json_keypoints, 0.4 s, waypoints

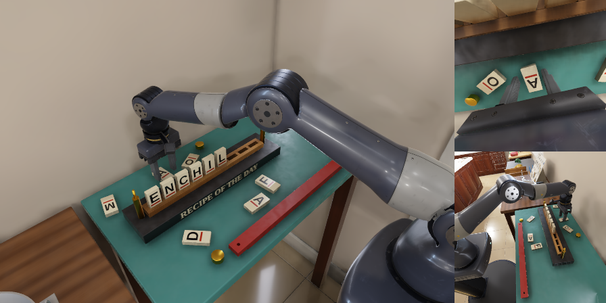R 702 204 34, 0 0 -100, -11 99 0, 48. Camera 83 506 626, 59 -52 -62, -68 -73 -3
{"arm": {"points": [701.3, 204.5, 153.6, 705.5, 170.5, 33.7, 698.0, 237.8, 33.4]}}

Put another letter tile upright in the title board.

{"arm": {"points": [701.8, 204.9, 134.5, 706.1, 170.9, 14.6, 698.6, 238.2, 14.4]}}
